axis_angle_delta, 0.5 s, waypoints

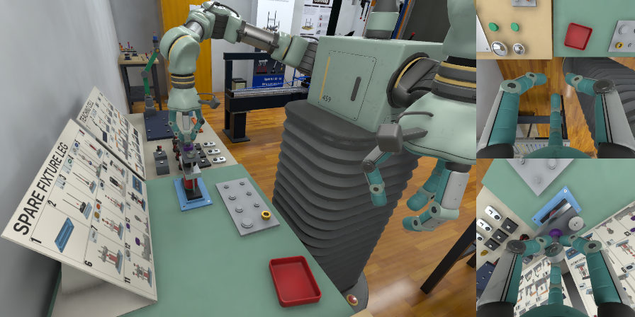R 523 -126 208, 0 0 -100, 94 33 0, 14, tips 0 -15 146, 13 8 146, -14 8 146. L 328 366 302, -1 -1 -100, 49 -87 0, 36, tips 0 26 146, 22 -13 147, -22 -13 147. Base. Camera 630 490 505, -35 -79 -51, -92 38 4

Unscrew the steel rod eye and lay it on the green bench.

right position: 0.0 0.0 0.1; rotation: 0.01 0.00 -1.00 43.6; gripper: 2.6; thumb: 0.0 -0.7 0.0; index: 0.6 0.3 0.0; middle: -0.5 0.3 0.0
left position: 0.0 0.0 0.0; gripper: 3.6; thumb: 0.0 0.0 0.0; index: 0.1 0.0 0.0; middle: 0.0 0.0 0.0
base: -0.1 0.0 0.0
